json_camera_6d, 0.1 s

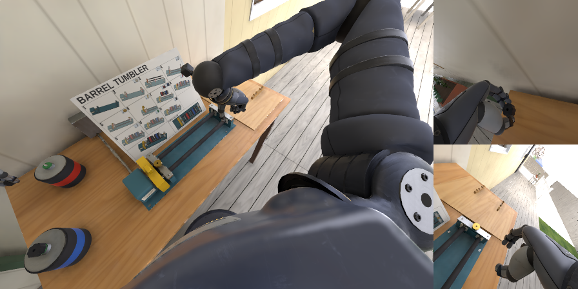R 43 -110 524, 0 53 85, 67 -63 39, 42, tips 15 18 124, 23 75 125, 6 75 125, -10 40 66, -22 39 60. L -741 130 512, 0 53 85, 100 -8 5, 22, tips 15 -27 124, 24 -65 125, 6 -63 125, -10 -42 56, -22 -42 51. Base. Camera 1404, 0 -52 -85
{"right": {"position": [0.043, -0.110, 0.524], "rotation": [-0.741, -0.570, 0.355, 0.672, -0.629, 0.390], "gripper": 0.042, "thumb": [0.015, 0.018, 0.124], "index": [0.023, 0.075, 0.125], "middle": [0.006, 0.075, 0.125], "ring": [-0.010, 0.040, 0.066], "little": [-0.022, 0.039, 0.060]}, "left": {"position": [-0.741, 0.130, 0.512], "rotation": [-0.099, -0.847, 0.523, 0.995, -0.083, 0.054], "gripper": 0.022, "thumb": [0.015, -0.027, 0.124], "index": [0.024, -0.065, 0.125], "middle": [0.006, -0.063, 0.125], "ring": [-0.010, -0.042, 0.056], "little": [-0.022, -0.042, 0.051]}, "base": [0.000, 0.000, 0.000]}

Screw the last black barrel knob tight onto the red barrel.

{"right": {"position": [0.043, -0.111, 0.524], "rotation": [-0.741, -0.571, 0.355, 0.672, -0.629, 0.391], "gripper": 0.042, "thumb": [0.015, 0.019, 0.124], "index": [0.023, 0.076, 0.126], "middle": [0.006, 0.075, 0.125], "ring": [-0.010, 0.040, 0.065], "little": [-0.021, 0.039, 0.059]}, "left": {"position": [-0.706, 0.106, 0.492], "rotation": [-0.202, -0.833, 0.515, 0.979, -0.171, 0.108], "gripper": 0.008, "thumb": [0.016, -0.042, 0.119], "index": [0.023, -0.057, 0.123], "middle": [0.006, -0.056, 0.122], "ring": [-0.011, -0.042, 0.056], "little": [-0.022, -0.042, 0.050]}, "base": [0.000, 0.000, 0.000]}
